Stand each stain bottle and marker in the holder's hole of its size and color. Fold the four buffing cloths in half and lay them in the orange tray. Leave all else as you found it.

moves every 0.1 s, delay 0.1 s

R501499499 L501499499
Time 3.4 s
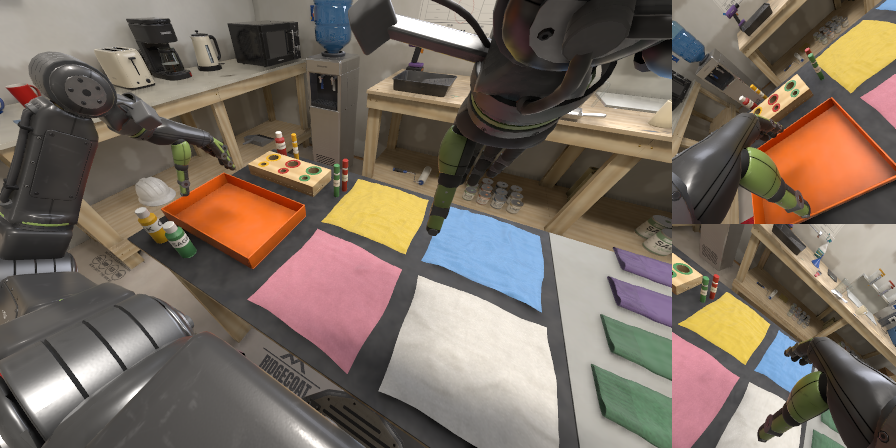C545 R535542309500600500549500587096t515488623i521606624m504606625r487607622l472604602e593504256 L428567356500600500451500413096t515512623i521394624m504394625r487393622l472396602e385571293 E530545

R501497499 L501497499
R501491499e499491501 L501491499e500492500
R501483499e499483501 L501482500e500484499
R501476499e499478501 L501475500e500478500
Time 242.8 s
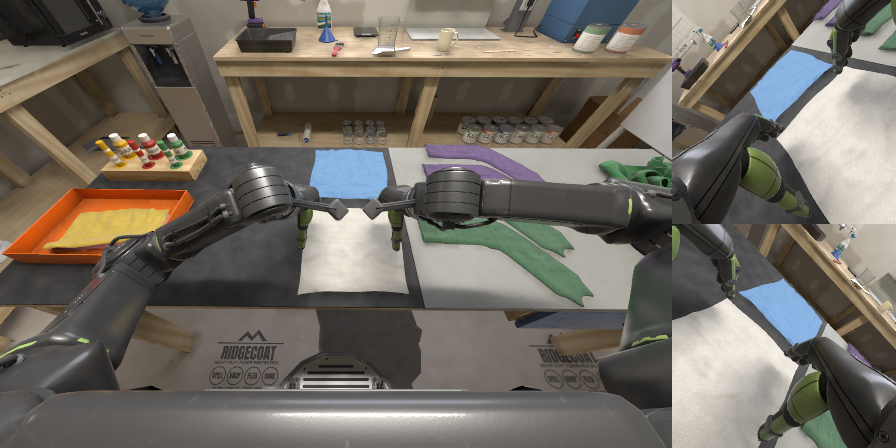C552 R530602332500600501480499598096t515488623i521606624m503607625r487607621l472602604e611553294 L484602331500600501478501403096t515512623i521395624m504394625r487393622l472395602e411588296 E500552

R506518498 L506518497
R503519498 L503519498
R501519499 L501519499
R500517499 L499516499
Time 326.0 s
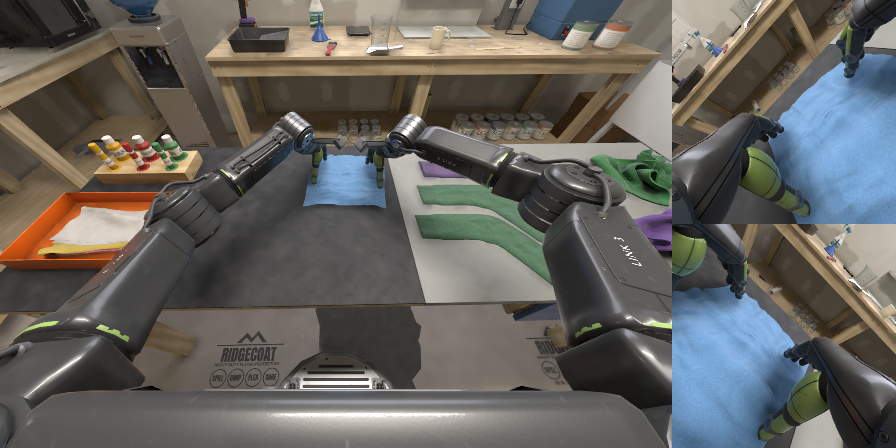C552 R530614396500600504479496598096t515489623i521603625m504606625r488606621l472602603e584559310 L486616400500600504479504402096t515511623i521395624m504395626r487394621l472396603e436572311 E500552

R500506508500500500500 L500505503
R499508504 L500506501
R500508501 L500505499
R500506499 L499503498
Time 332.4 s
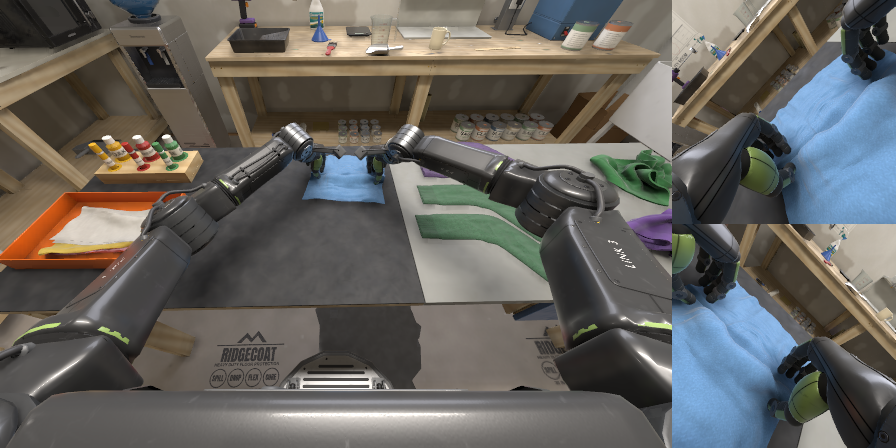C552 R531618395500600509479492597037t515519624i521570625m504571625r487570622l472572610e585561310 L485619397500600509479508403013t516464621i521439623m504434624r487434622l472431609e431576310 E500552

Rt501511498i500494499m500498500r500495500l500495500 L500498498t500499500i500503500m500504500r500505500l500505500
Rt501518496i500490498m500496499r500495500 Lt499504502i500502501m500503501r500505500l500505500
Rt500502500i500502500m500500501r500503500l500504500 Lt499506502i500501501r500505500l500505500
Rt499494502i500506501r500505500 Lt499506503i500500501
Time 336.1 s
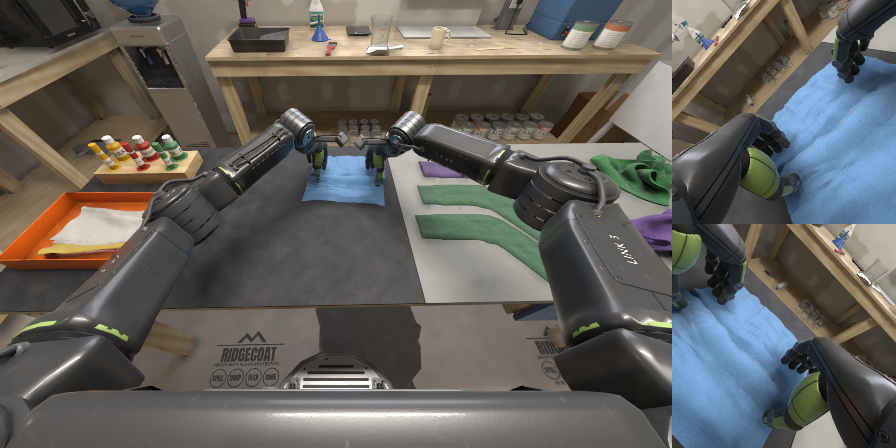C552 R530615393500600498479502598070t515504624i521589625m504589625r487589622l473591608e583559310 L486615395500600497479497402040t515480624i521426625m504425625r487425622l473423610e434572311 E500552

R499505499 L500505499
R500503499 L499504499
R500501499
R500501499 L499501498
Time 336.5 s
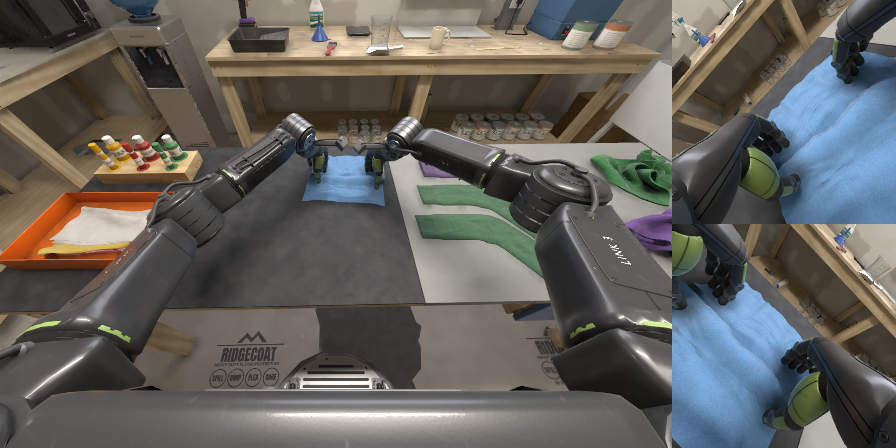C552 R530618393500600498479502598070t515504624i521589625m504589625r487589622l473592608e582560311 L487618395500600497479497402040t515481624i521426625m504426625r487425622l473423610e435573311 E500552

R500501499499500500500 L499501499499500500500
hold
hold
Rt500506500i500494500m500494500r500494500l500495501 Lt500495500i500505500m500505500r500506500l500503500
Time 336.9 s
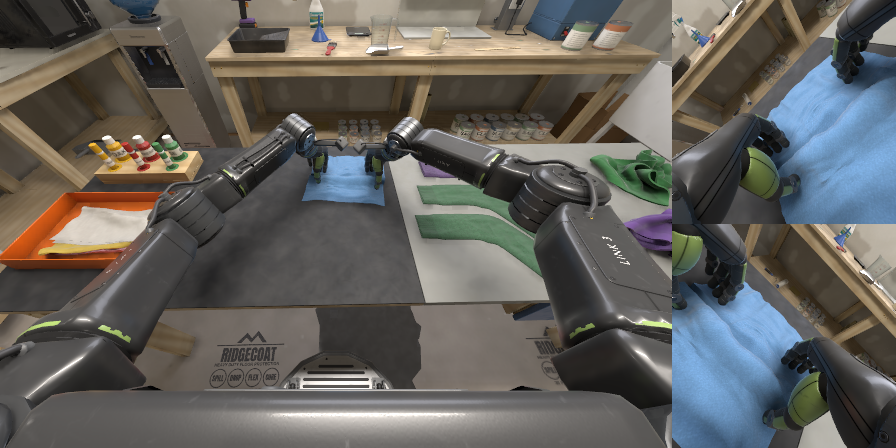C552 R530618394500600498479502598070t515504624i521589625m504589625r487589622l473592608e582560311 L487618395501600496479496402040t515481624i521425625m504425625r487425622l473423610e435573311 E500552

Rt500512500i500488500m500488500r500488500l500488501
Rt500512500i500488500r500488500l500488500 Li500505500m500505500l500503500
Rt500509500i500495500m500488500r500495500l500497500 Lt500499500i500501500m500501500r500504500l500506500
Rt500503500i500496500m500503500r500497500l500497500 Lt501492498i500504499m500503499r500504500l500507500
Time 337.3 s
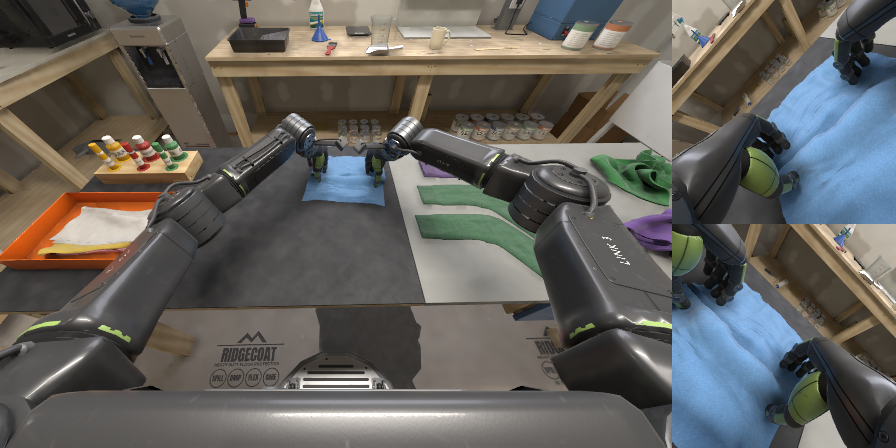C552 R530618394500600498479502598052t515514625i521579625m504583625r487579622l473580610e582560311 L487618395501600496479497402033t515476624i521429625m504428625r487430622l472426610e435573311 E500552

Rt500502500 Lt501485496i500508498m500505498
Rt500504499i500496499m500497499r500495500l500494500 Lt502481495i500511498m500506499
Rt501513498i500493499m500494500 Lm500505499r500501500
Rt501519496i500490498m500491499r500496500l500497500 Li500506499m500504500r500502500l500502500
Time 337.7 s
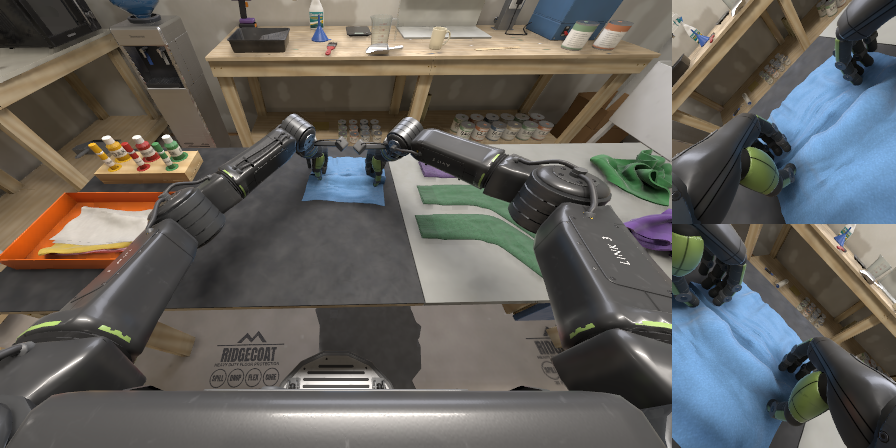C552 R530618393500600498479502598045t515518624i521575625m504582625r487576622l473577610e582560311 L486619395500600496479496402014t516463621i521435624m504432624r487434622l472432610e435573311 E500552

Rt501516496i500491498m500491499r500497500l500497500 Lt499500501r500504500l500504500
Rt500508498i500494499m500492499r500495500l500495500 Lt499505502i500501500
Rt500499501i500498501m500495500r500495500l500494500 Lt499507503i500499501m500501501r500504500l500503500
Rt499494503i500501502r500495500 Lt499507503i500498501l500502500
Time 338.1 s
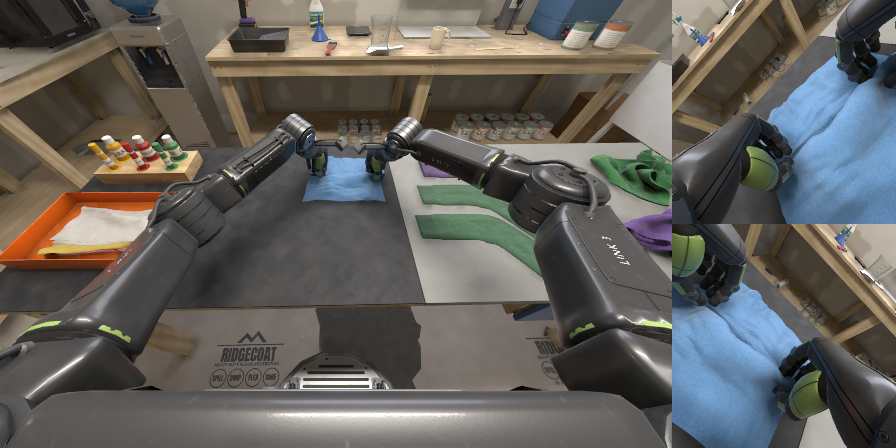C552 R530618393500600497479502598018t516536620i521564623m505574624r487571622l472572610e582560311 L486619395500600496479496402006t516458620i521440623m504436624r488438622l472436610e435573311 E500552

Rt499494502r500496500l500496500 Lt499506502
Rt499495502m499497501r500497500l500497500 Lr500502500l500502500
Rr500497500l500497500
Rt500497501 Lt500502501i500499501
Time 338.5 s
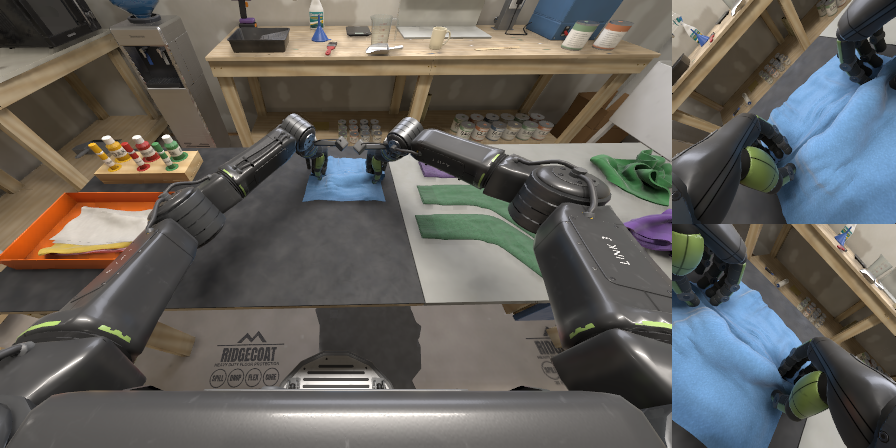C552 R530618393500600497479502598024t515529623i521565625m504571625r487565622l472566610e582560311 L486618395500600496479496402014t515466623i521438624m504436625r488441622l472438610e435573311 E500552

Rt500499500i500499500m500497500r500498500l500498500
hold
Rt500499500r500499500 Ll500501500
Rm500498500 Lm500501500r500501500
Ri500501500
Lt500503500i500496500m500498500r500496500l500496500
L500498498t500509500i500491500m500492500r500490500l499489500
L500496498501500500500t500513500i500487500m500489500r500485500l500488500
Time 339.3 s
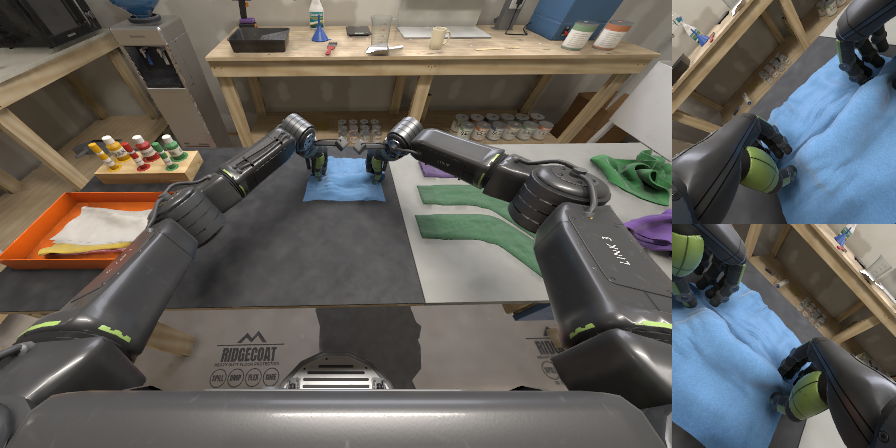C552 R530618394500600498479502598026t515527624i521565625m504570625r487562622l472564610e582560311 L486618395500600496479496402018t515469624i521437625m504436625r488440622l472438610e435573311 E500552

L500493499i500488500r500490500l500489500
L500490498501501500500i500494500r500491500l501492499
L501489497502502500500
L502493494503503500500
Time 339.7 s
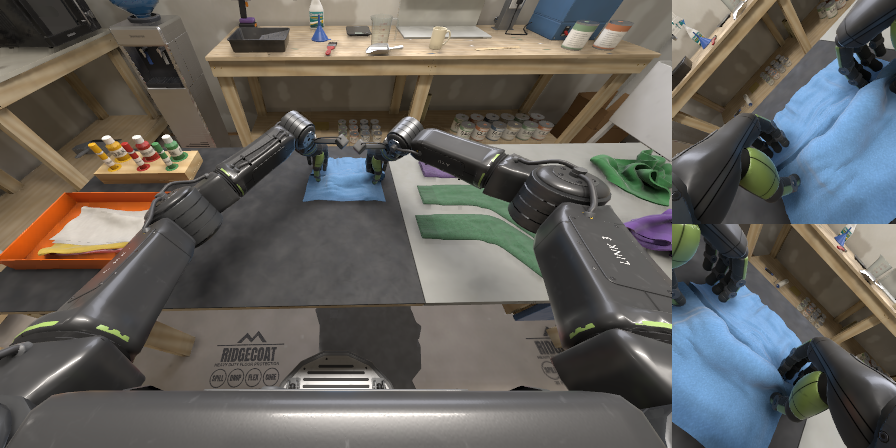C552 R530618393500600498479502598026t515527624i521565625m504570625r487562622l472564610e582560311 L487616395500600497478497402041t515481624i521425625m504425625r487426622l472424609e434573311 E500552

R500501498 L504498492503503500500l500499500
L503503493502502500500
Rt500499500 L502506495502501500500
L501507497
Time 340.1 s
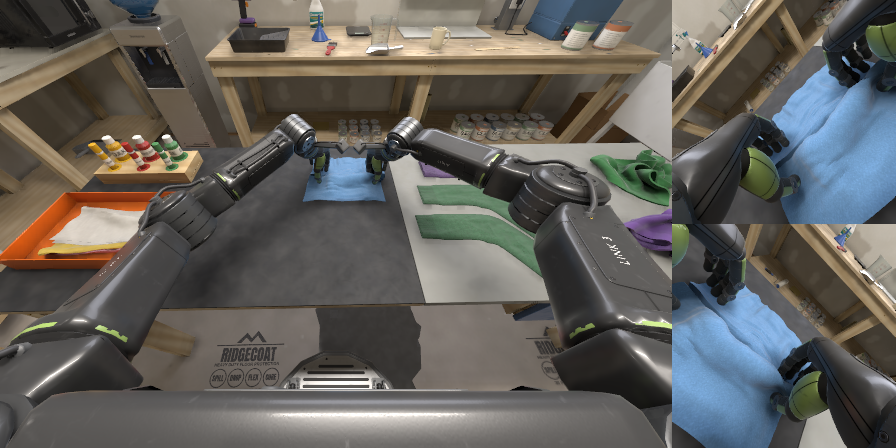C552 R530618394500600498479502598026t515527624i521565625m504570625r487562622l472564610e582560311 L488616392500600501475501403042t515482624i521425625m504425625r487424622l472423609e432574310 E500552

L500506499
L499504500
L500502499
hold
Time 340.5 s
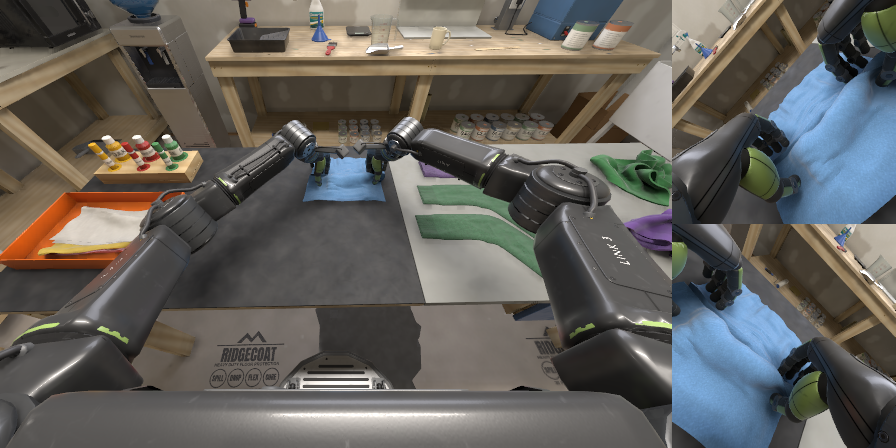C552 R530618394500600498479502598026t515526624i521565625m504570625r487562622l472564610e582560311 L488618392500600502474502403042t515482624i521425625m504425625r487424622l472423609e431576310 E500552

hold
L500501500t500495500i500504500m500504500r500506500l500506500
hold
L501501502t500495500m500504500r500506500l500506500
L501502503501500500500i500504500m500504500r500504500l500504500
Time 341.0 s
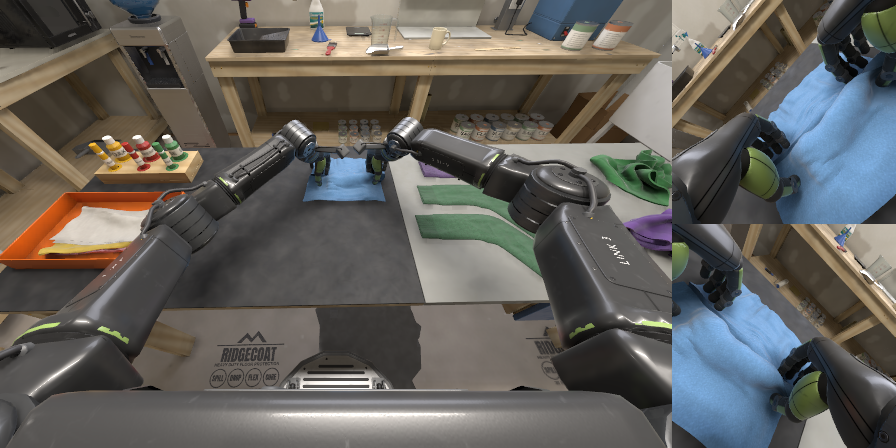C552 R530618394500600498479502598027t515526624i521565625m504570625r487562622l472564610e582560311 L488618393500600501474501403039t515482624i521428625m504429625r487429622l472428609e432576310 E500552

L501502505t501499500m500504500
L501502506i500504501
L501502506t501493499i500500501m500499500r500503500l500502500
L501502504t501483498i500503499m500501500
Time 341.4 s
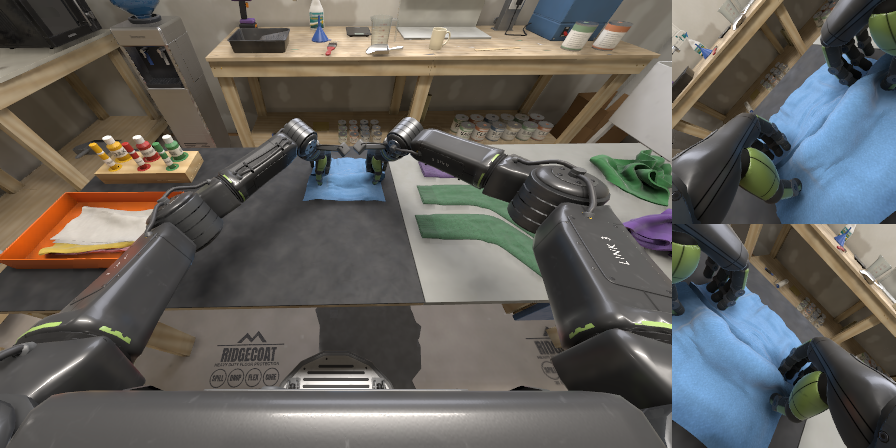C552 R530618394500600498479502598026t515526624i521565625m504570625r487562622l472564610e582560311 L489618395500600502474501403040t514487625i521432626m504432625r487433622l472431609e435575311 E500552

L500502503t502475496i500507498m500503499l500502500
Lt502474495i500509498m500505499r500502500l501502500
Lt502480495i500508498m500505499r500503500l501503500
Lt501489497i500507498m500506499r500505500l500505500
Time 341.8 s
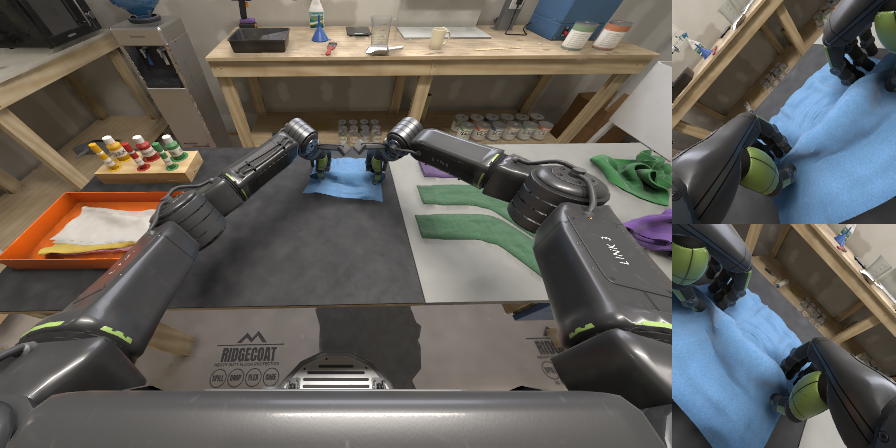C552 R530618394500600498479502598026t515526624i521565625m504569625r487562622l472564610e582560311 L489619396500600502474502403011t516463621i521438624m504436624r488435622l472433609e435575311 E500552

L500500498501500500500t500498500i500504499m500504500r500505500l500505500
Lt499504502i500500501l500504500
L499499499t499506503m500501501r500503499l500503500
Lt499507503i500499501r500503500l500503500
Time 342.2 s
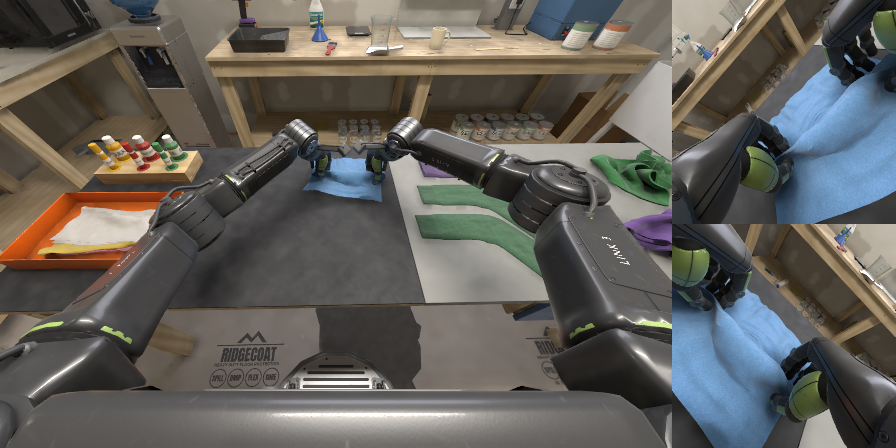C552 R530618394500600498479502598026t515526624i521565625m504569625r487562622l472564610e582560311 L489619396500600503474503403005t516460621i521442623m504439624r488441622l472439609e435575310 E500552

Lt500504502
Lm500502500r500502500l500502500
Rt500504500i500498500m500498500 Lt500499500i500502500m500503500r500502500l500502500
R500500498500500500500t501510498i500495499m500497499 Lt501493498i499505499m500504499
Rt501515496i500492498m500495499 Lt501490497i499507499m500504499r500502500
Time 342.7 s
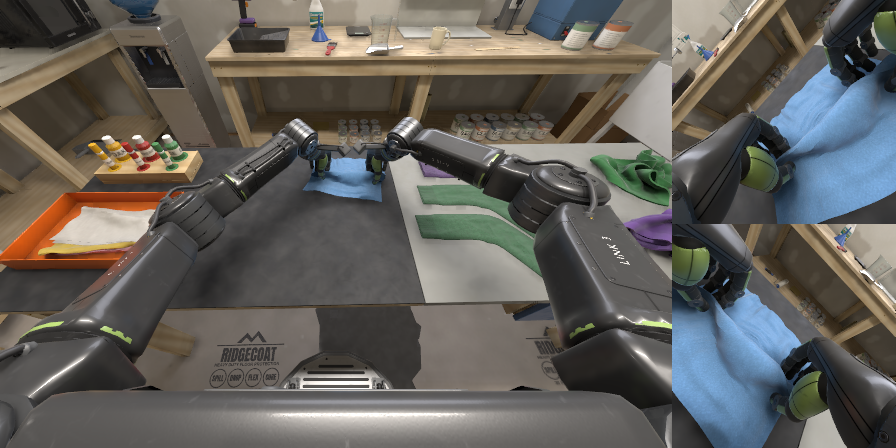C552 R530618394500600498479502598024t515528624i521564625m504569625r487562622l472564610e582560311 L489619396500600503474503403006t516463623i521442624m504442625r487444622l472443609e435575311 E500552

R500500498500499500500t501514496i500492498m500494499r500499500l500499500 Lt501490497m500504499l500501500
R500499497501498500500r500498500l500498500 L499499499499501500500i500506498m500504499r500502500l500502500
R500498497501498500500t501505499i500497500m500496500 L499499499t501491497i500507498m500504499r500502500l500503500
R500497498501498500500i500497500m500497500r500497500l500497500 Lr500502500
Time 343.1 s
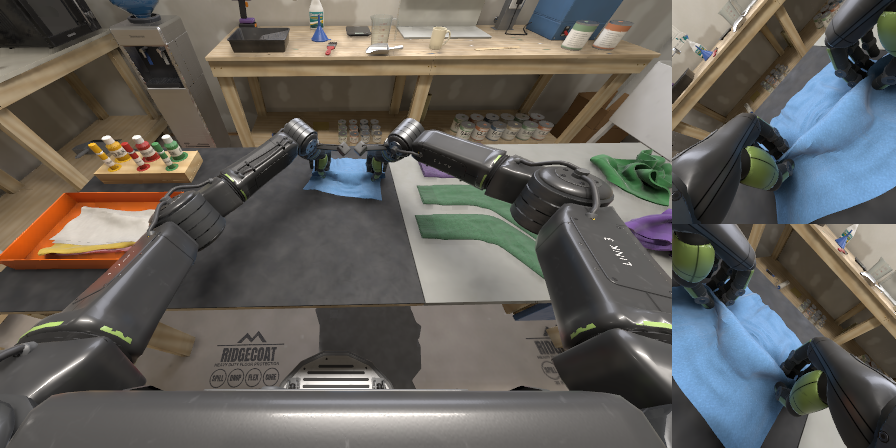C552 R530618393500600498477501597003t516542620i521556623m504564624r487561622l472563610e583560310 L489619396500600502473502404000t516459622i521444624m504445624r487446622l472444609e435575311 E500552

R500497498502498500500t500504499m500497499 L500498499
R500497498502498500500t500505499i499495499m500497499r500497500l500497500 L500498499499501500500t501490497i500508498m500504499r500502500
R500498498501498500500m500497500r500497500 Ll500501500
R500498498l500498500 L500498500
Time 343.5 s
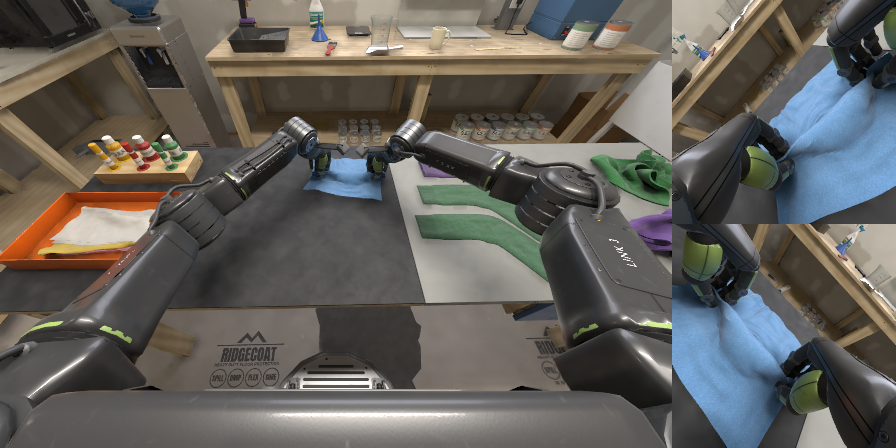C552 R530618392500600500474500597000t516543621i521556624m504560623r487558622l472560610e585560310 L489618396500600501473501404000t516459622i521444625m504445624r487448622l472446609e436574311 E500552

R500498498500499500500t501506498i500494498m500498500r500498500l501497500 Lt500489496i499509497m501505499r500502500l500502500
Ri500493498m500498500r500498500
R500498499501499500500t501507498
Rm500498500 Lt501488496i499509497m500505498l501501500
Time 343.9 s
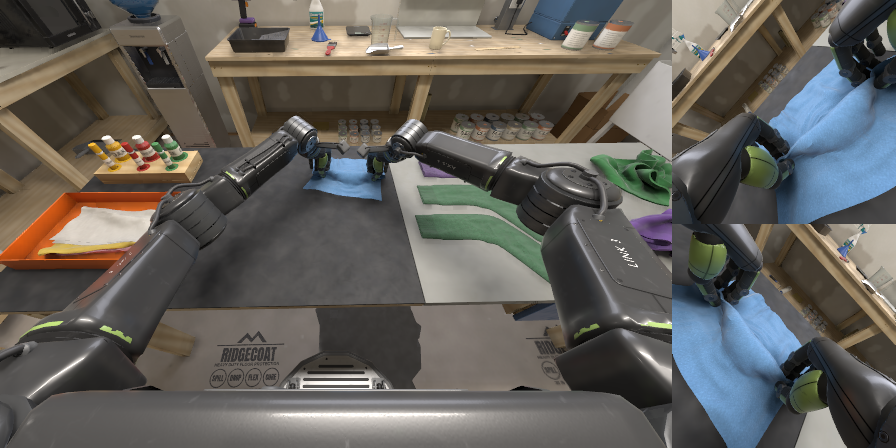C552 R530618392500600501473499596000t516543621i521556625m504558624r487555622l473557610e585560309 L489618396500600501473501404000t516459623i521445625m504447625r487450622l472448609e436574311 E500552

Ri500492497r500498500l500499500
Rt501508497m500497499l500498500 Lr500501500l500501500
Ri499491497 Lt501487495i500510496m500505498l500501500
Ll500501500
R499498499 L499498498
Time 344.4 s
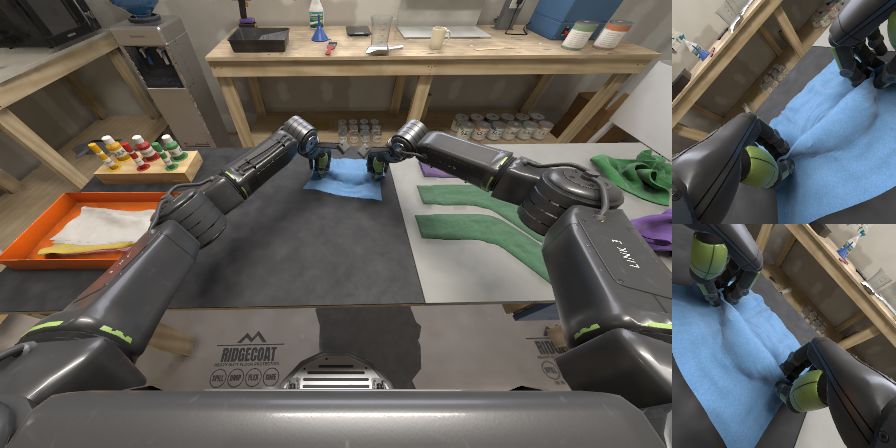C552 R530618392500600501472499596000t516544621i521556625m504556624r487553622l473555610e586560309 L489618396500600501473501404000t516459623i521445626m504447625r487451622l472449609e436574311 E500552

R499496499r500499500 L499496498
R500492499t501509497l500499500 L499492498
R500488499 L499488498r500501500
R500484499500499500500 L499484498500499500500
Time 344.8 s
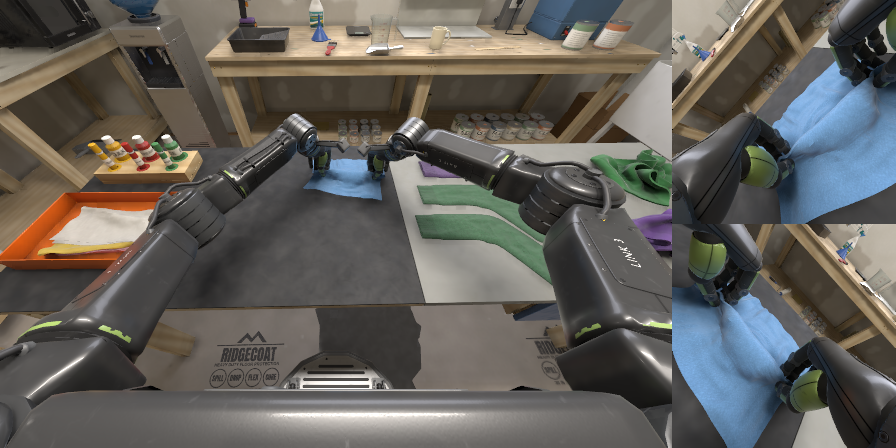C552 R530616392500600501472499596000t515544622i521556625m504556624r487552622l473554610e586560309 L489616396500600501472501404000t516459623i521445626m504448625r487452622l472450609e435574311 E500552

R500481499i500490497 L499482498e499489503
R500480500m500498500 L499480498
R500480500500499500500r500499500 L499480497
R500479499t502509496m500497499l500499500 L499480496500499500500
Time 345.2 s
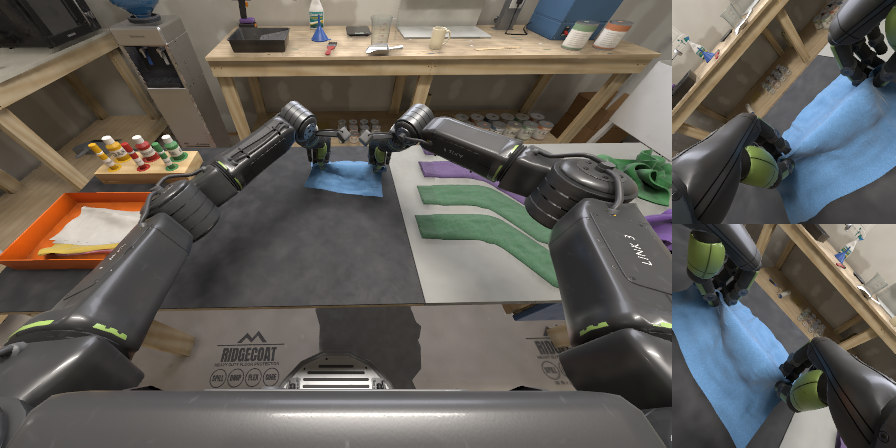C552 R530607393500600501471499596000t515544622i522555626m504555624r487552622l473553610e586555310 L489608396500600501473501404000t516459623i521445626m504448625r487453622l472450609e434569312 E500552

R500479498t502510496i499490496 L499479496
R500480498r500499500 L500480496
R500479498500499500500 L499480495500499500500
R500480498 L499480494
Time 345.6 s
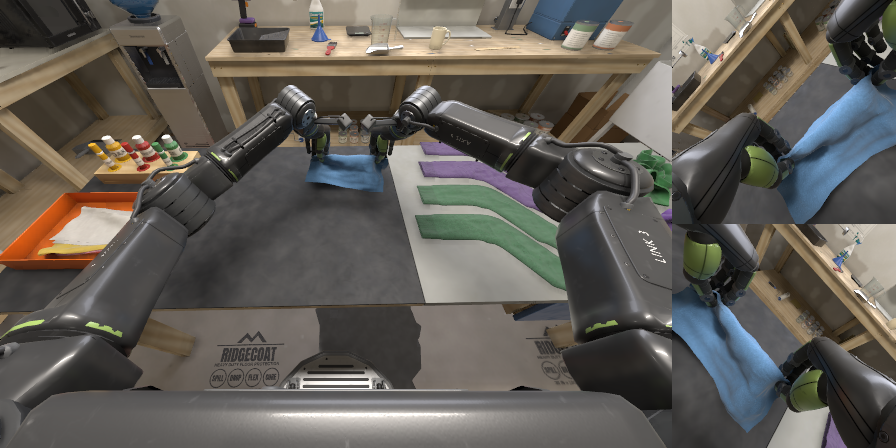C552 R530600392500600501470499596000t515544622i522555625m504554624r487551622l473553610e587552310 L489601394500600501474501403000t516459623i521445626m504448625r487453622l472450609e433567312 E500552

R500480496 L499481493
R500481494500499500500 L499482491
R500481491 L499482489
R500483488 L499484487500499500500
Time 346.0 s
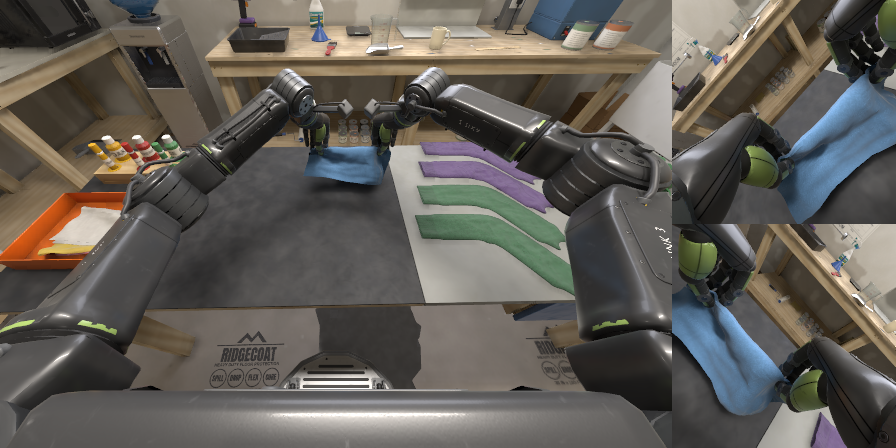C552 R531592391499600501469499595000t515544622i522555625m504554624r487550622l473552610e588549309 L488593392500600501475501403000t516459623i521445626m504448625r487453622l472450609e431564313 E500552

R500485486 L499486485
R500486485 L499487484
R499486484 L499488483
R500489485 L499490485e492496499
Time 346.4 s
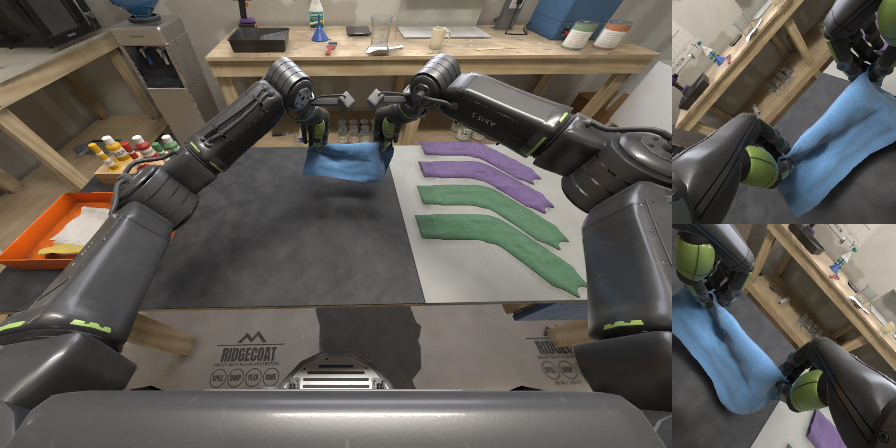C552 R531586385499600501469499595000t515544622i522555625m504554624r487550622l473552610e592546307 L488587386500600502476501403000t516459623i521445626m504448625r487453622l472450609e428563312 E500552

R500490487 L499492487
R500493490 L499493490
R499494494 L499494493
R499497496 L499496496
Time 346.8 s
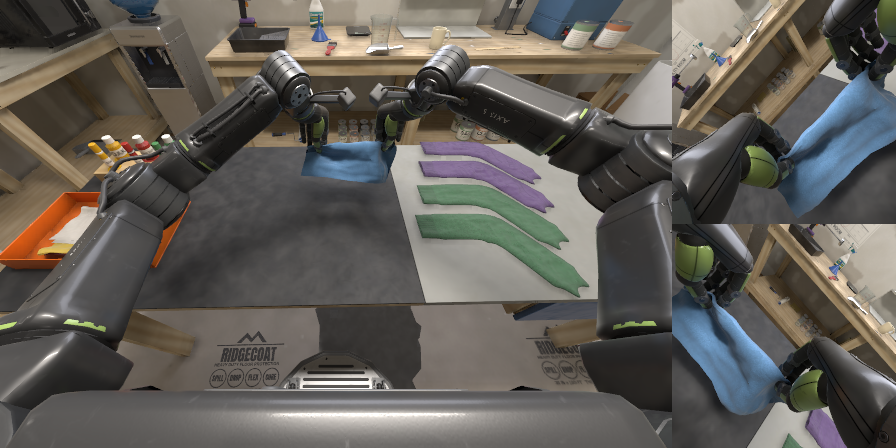C552 R531582381499600501469499595000t516544622i522555625m504554624r487550622l473552610e595544306 L488584381500600501476501403000t516459623i521445626m504448625r487453622l472450609e425561312 E500552

hold
hold
hold
R500498499
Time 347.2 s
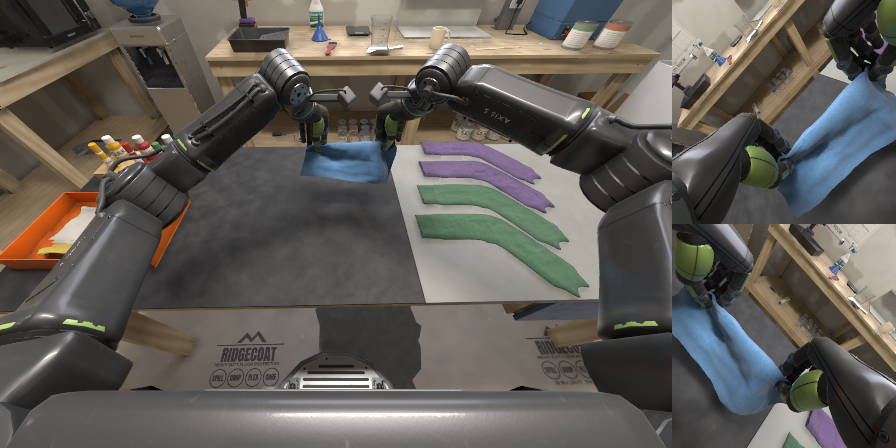C552 R531582380499600501469499595000t516544622i522555625m504554624r487550622l473552610e595543305 L488583380500600501476501403000t516459623i521445626m504448625r487453622l472450609e424561312 E500552

hold
hold
hold
hold
